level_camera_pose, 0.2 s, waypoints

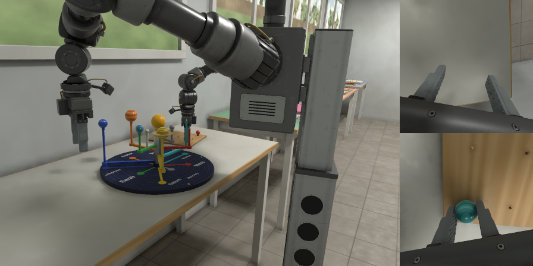R -51 434 1503, 0 100 0, 7 0 100, 31. L -297 238 750, 0 100 0, 54 0 -84, 65. Base. Camera 469, 1 26 97, 100 -3 0
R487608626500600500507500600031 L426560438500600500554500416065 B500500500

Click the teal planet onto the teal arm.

R487603625500600500507500600019 L426560437
